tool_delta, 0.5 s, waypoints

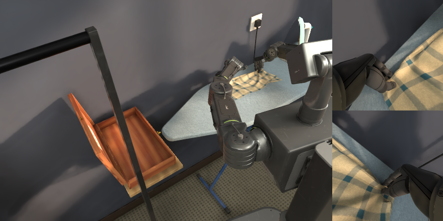R 455 867 1257, 0 100 0, -42 0 91, 1, tips 12 30 106, 18 44 106, 3 42 107, -10 38 103, -23 40 92. L 237 868 1158, 0 100 0, 41 0 -91, 7, tips 13 -19 105, 18 -40 105, 3 -38 105, -11 -39 102, -23 -40 92. Base. Camera 880, -7 67 74, 99 11 0

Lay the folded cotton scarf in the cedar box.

R499497491500500500499t502519493i499490496m501493496r500500500l500501500 L500502490500500500493t501480496i499507497m501504498r500500500l500499500 B500500500
